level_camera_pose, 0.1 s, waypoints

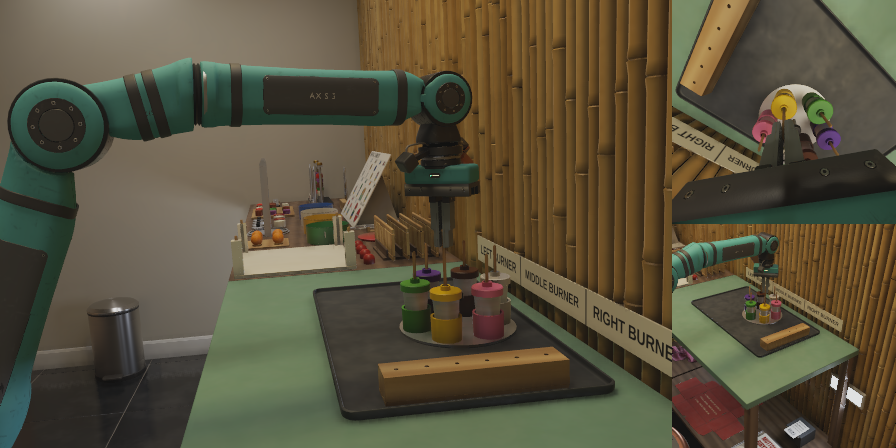R 164 188 973, 0 100 0, -83 0 56, 4. Base. Camera 1168, -1 15 99, 100 6 0
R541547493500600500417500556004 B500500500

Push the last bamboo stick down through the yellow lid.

R541558493500600500417500556000
